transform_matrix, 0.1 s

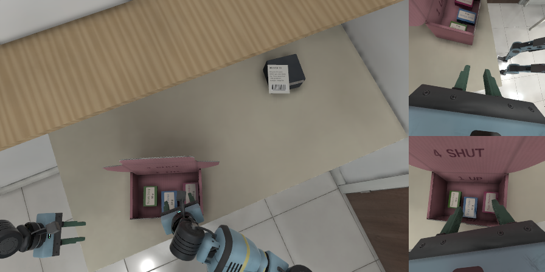R 564 -42 136, 48 16 -86, 29 -96 -1, 67. L 488 251 158, -1 -55 -83, -100 0 1, 32. Base. Camera 538 -114 1069, 24 -2 -97, -4 -100 1
right matrix: 0.828 0.294 0.478 0.564 0.249 -0.956 0.156 -0.042 0.503 -0.011 -0.864 0.136; gripper: 0.067
left matrix: 0.006 -1.000 -0.005 0.488 -0.834 -0.002 -0.551 0.251 0.551 0.008 -0.834 0.158; gripper: 0.032
base: 0.000 0.000 0.000

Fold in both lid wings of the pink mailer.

right matrix: 0.723 0.539 0.433 0.570 0.456 -0.842 0.287 -0.079 0.519 -0.010 -0.854 0.143
left matrix: 0.007 -1.000 -0.007 0.518 -0.815 -0.002 -0.580 0.243 0.580 0.009 -0.815 0.162
